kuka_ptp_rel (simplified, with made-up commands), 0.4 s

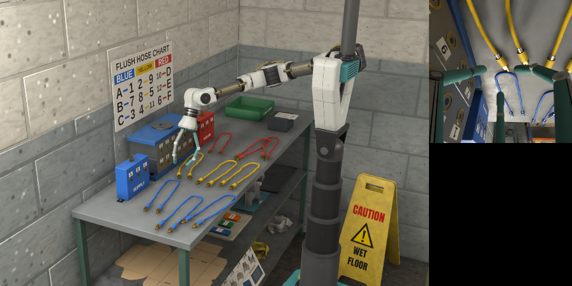R joints 71 10 -90 73 84 -60 -94, 624 153 70, 0 42 -91, -90 39 18, 57, tips 0 -35 200, 30 17 200, -30 17 200. Torso joints 499. Base. Camera -649 1847 1027, 50 -78 -38, -84 -54 1

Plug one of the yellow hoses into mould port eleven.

PTP_REL {A1 -3.06, A2 0.44, A3 -0.47, A4 -1.14, A5 -1.38, A6 5.18, A7 -5.42}
GRIP(29.5)
SET_thumb({thumb_x 0.0, thumb_y 15.7, thumb_z 0.0})
SET_index({index_x -13.1, index_y -7.3, index_z 0.0})
SET_middle({middle_x 13.1, middle_y -7.3, middle_z 0.0})
